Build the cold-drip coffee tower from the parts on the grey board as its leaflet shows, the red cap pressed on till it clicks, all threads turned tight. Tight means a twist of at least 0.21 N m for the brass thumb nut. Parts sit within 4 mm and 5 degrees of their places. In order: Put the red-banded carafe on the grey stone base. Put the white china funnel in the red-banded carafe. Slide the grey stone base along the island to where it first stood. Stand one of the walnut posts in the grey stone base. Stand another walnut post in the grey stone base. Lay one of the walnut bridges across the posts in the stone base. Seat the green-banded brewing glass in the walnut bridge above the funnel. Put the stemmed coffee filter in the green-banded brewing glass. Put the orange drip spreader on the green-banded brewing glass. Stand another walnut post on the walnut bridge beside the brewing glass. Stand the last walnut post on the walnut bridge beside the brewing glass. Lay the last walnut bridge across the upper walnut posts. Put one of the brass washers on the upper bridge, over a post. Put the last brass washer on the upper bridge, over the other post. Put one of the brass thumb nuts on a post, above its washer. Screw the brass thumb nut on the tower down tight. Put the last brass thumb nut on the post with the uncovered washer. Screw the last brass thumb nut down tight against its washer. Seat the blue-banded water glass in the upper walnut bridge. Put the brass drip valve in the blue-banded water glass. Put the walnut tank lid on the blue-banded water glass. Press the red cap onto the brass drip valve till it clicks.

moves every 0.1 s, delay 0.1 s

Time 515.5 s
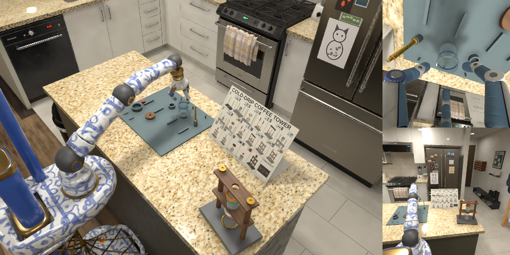C543 R484752585515597517447494585072t500456646i538522646m462522647e422694512

R498514499
R499517499
R500517500
R500516500
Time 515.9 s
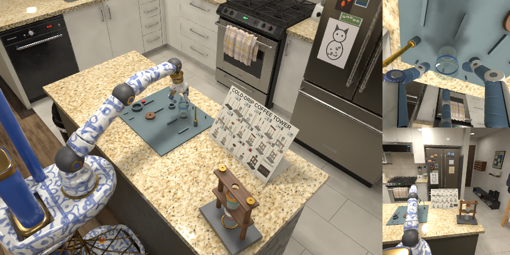C543 R483757585515597517447494585072t500456646i538522646m462522647e422693512

R500513500t500502500i498499500m503499500
R500507499t500505500i496498500m504498500
R500503499m504498500
Rt500504500i496498500m504497500
